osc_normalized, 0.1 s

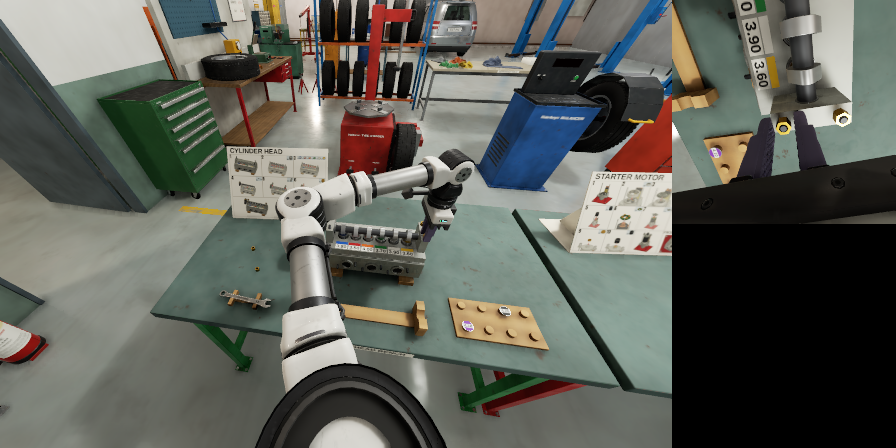R 745 -189 990, 0 1 -100, 100 7 0, 21. Base. Camera 251 12 1476, 71 10 -69, 14 -99 0

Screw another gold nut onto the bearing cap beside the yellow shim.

[-0.005, -0.001, -0.001, 0.002, 0.001, 0.344, 0.61, 0.000, 0.000, 0.000]
